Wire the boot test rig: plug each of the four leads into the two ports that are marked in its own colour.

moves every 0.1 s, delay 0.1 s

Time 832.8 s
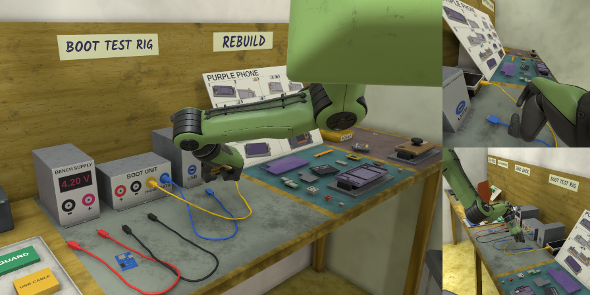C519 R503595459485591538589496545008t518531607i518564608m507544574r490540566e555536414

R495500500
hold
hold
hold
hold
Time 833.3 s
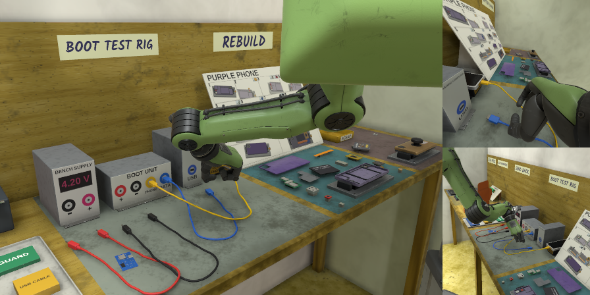C519 R501595459486591538589495545008t518531607i518564608m507544574r490540566e554536414

hold
hold
hold
R498507504500500501500
R496515508499500503500
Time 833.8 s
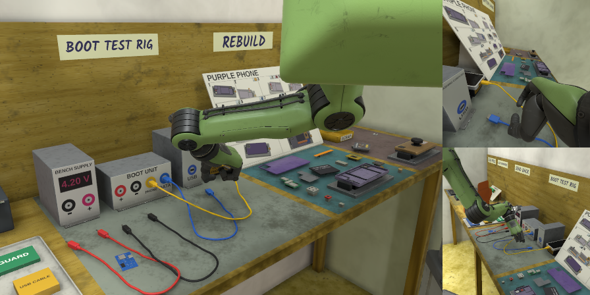C519 R500596460485591538589496545008t518531607i518564608m507544574r490540566e554537414

R494522511498500503500
R494525512497499503500
R496525510497500502500
R498522507497501501500
R498518504497501500500
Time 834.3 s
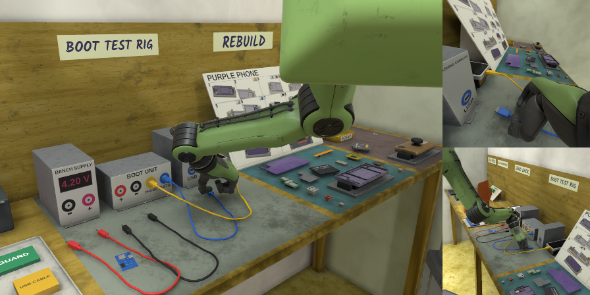C519 R498607464482592534589501545008t518531607i518564608m507544574r490540566e549539413

R499513501497500499500
R499506500
hold
Rt499503500i500496501
hold
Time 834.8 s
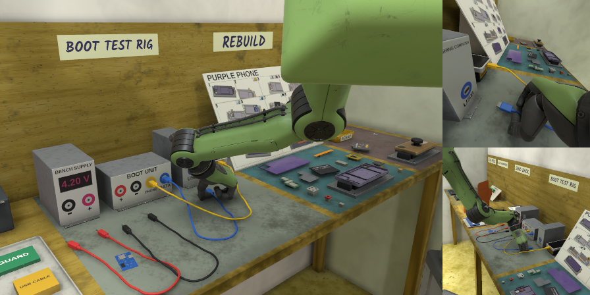C519 R497611465482593531589502545007t518531606i518564607m507544574r490540566e546540411

R501503500
Rt500503500i501496500
Ri501496500
Rt500499501i500496501
Rt500496501i500496501
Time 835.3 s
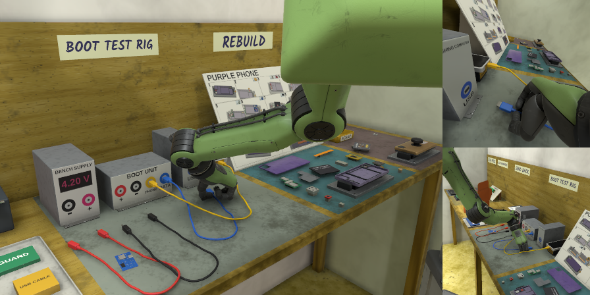C519 R497611465482593531589502545000t518535606i519557607m507544574r490540566e546540411

Ri500496501
Ri500496501
Ri500496501
Rt500501500i500500501
Rt499504499i500499499m500500498r500500498
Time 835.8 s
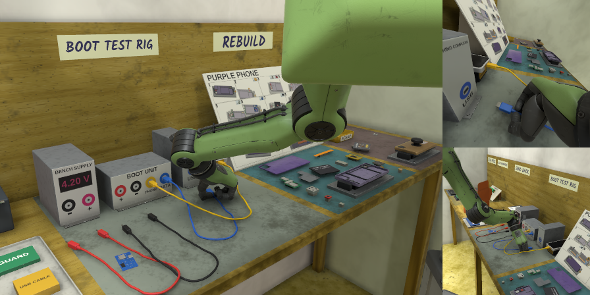C519 R497611465483593531589502545000t518533606i519552607m507544574r490540566e546540411

Rt500506498i501497498m500500497r500500497
Rt500506498i501496498m500500497
Rt500503500i500498500m500500497r500500497
Ri500497500m500500497r500500497
Rt500504499m500500497
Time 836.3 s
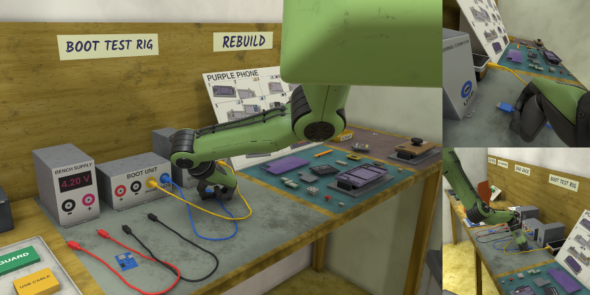C519 R497611465482593531589502545000t518536605i519552606m507544570r490540561e546540411

Rt500503499m500500497r500501497
hold
R501501500t500504499i501496499m500500497
Rt500505498i501496498r500501499
R501496500501500499500
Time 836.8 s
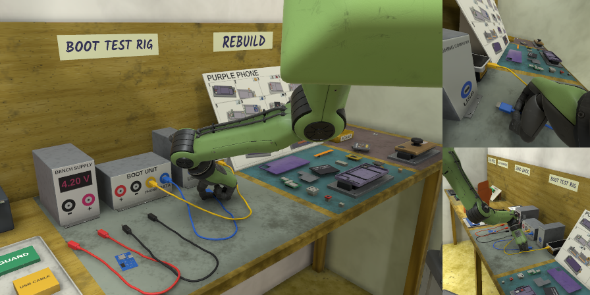C519 R497611465482593531589502545000t518536605i520551607m507544565r490541558e546540411

R501487499502500499500t500506498i501495498m500501498r500501498
R499477502503498499500t500505498i500496498r500501498
R496471507505493500500t500503499i500497499
R493468511505489499500m500500501r500500501
R493470512504486498500t500503499
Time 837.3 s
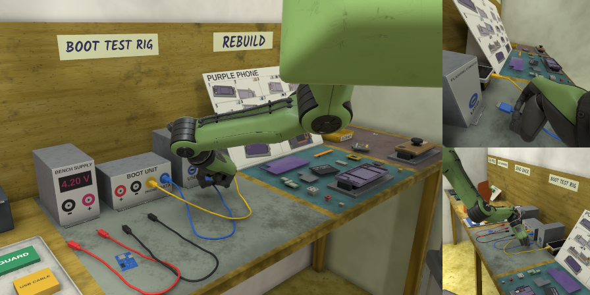C519 R496601467481592535586499551000t518536606i519551608m507545564r490543556e549538414

R493480512503486498500m500499502r500499502
R492497511500490499500m500499502
R493509509498495499500r500500501
R494515507497498500500r500500501
R496513504498500501500
